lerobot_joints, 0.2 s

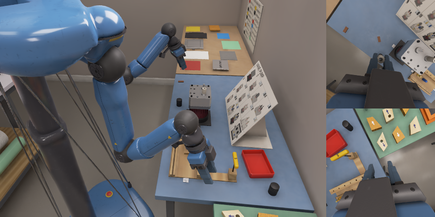R joints 62 -3 142 0 -114 0, 242 -522 994, 19 -36 -91, -88 -47 0, 40. L joints -17 37 98 0 -113 0, 634 46 1072, 35 -11 -93, -29 -96 0, 20. Torso joints 685. Base. Camera -190 -836 1650, 49 64 -59, 78 -62 -3
{"right_j1.pos": 62.2, "right_j2.pos": -3.3, "right_j3.pos": 141.6, "right_j4.pos": 0.0, "right_j5.pos": -114.0, "right_j6.pos": -0.2, "right_grip.pos": 43, "left_j1.pos": -17.1, "left_j2.pos": 36.8, "left_j3.pos": 98.3, "left_j4.pos": -0.2, "left_j5.pos": -113.5, "left_j6.pos": 0.3, "left_grip.pos": 21, "t1.pos": 685.1, "forward.pos": 0.0, "left.pos": 0.0, "turn_left.pos": 0.0}

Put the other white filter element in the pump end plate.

{"right_j1.pos": 62.3, "right_j2.pos": -3.3, "right_j3.pos": 141.6, "right_j4.pos": 0.1, "right_j5.pos": -114.0, "right_j6.pos": -0.2, "right_grip.pos": 43, "left_j1.pos": -20.3, "left_j2.pos": 37.3, "left_j3.pos": 96.3, "left_j4.pos": -0.5, "left_j5.pos": -111.0, "left_j6.pos": 0.8, "left_grip.pos": 18, "t1.pos": 685.1, "forward.pos": 0.2, "left.pos": 0.1, "turn_left.pos": 0.0}
